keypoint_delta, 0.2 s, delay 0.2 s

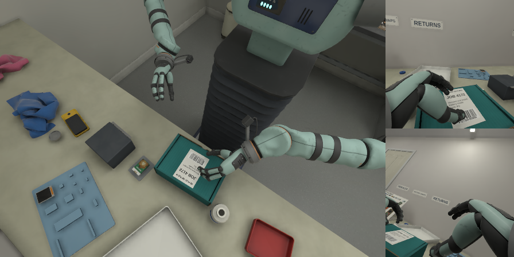R -55 464 354, 17 53 -83, -34 -76 -55, 69, tips 13 -2 104, 17 80 106, 3 80 105. L 68 523 169, -72 64 28, 45 12 89, 43, tips 13 -11 105, 18 -67 105, 3 -67 105. Base. Camera 638, 5 88 47, 100 -6 0

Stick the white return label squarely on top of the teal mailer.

R501500500501503503498496498t500499500i500500500m500500500 L568470473523496542488499488t500516500i500484500m500484500 B500500500
